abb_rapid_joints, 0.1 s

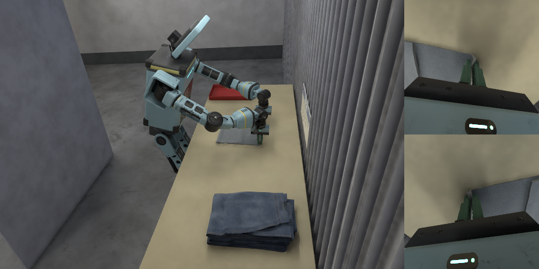R joints 71 13 -63 56 54 -87 -51, 568 -136 15, -1 0 -100, -100 3 1, 6. L joints 73 7 -61 48 52 -87 -60, 579 119 15, -3 1 -100, 100 -6 -3, 6. Torso joints 488. Base. Camera 627 -1735 1127, -22 81 -54, 97 20 -10
T_ROB_R: MoveAbsJ [71.3,12.9,-62.6,56.4,53.8,-86.8,-51.4], vmax, fine, tool0;
T_ROB_R: g_MoveTo 6.0;
T_ROB_L: MoveAbsJ [72.9,7.2,-60.9,47.8,51.7,-86.9,-59.7], vmax, fine, tool0;
T_ROB_L: g_MoveTo 5.6;
Set_torso [488.4];
Set_base [0.0,0.0,0.0];

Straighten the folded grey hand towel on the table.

T_ROB_R: MoveAbsJ [71.4,12.5,-62.6,55.4,54.0,-86.9,-51.8], vmax, fine, tool0;
T_ROB_R: g_MoveTo 3.0;
T_ROB_L: MoveAbsJ [72.6,7.4,-60.9,48.0,51.6,-86.7,-59.6], vmax, fine, tool0;
T_ROB_L: g_MoveTo 5.3;
